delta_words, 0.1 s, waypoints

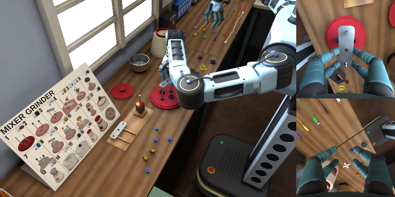R 382 614 1255, 0 100 0, 44 0 -90, 36, tips 19 -26 131, 19 26 131, -19 26 131, -19 -26 131. L 106 694 838, -1 100 0, -78 -1 62, 26, tips 18 22 131, 19 -20 130, -19 -20 130, -19 21 131. Base. Camera 815, 0 70 71, 100 0 0

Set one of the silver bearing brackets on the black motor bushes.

R right 0 cw 1 open 1t500500500i500500500m500500500r500500500 L right 1 down 7 tipaway 0 close 15t500484495i499527488m499528487r499470486 B500500500
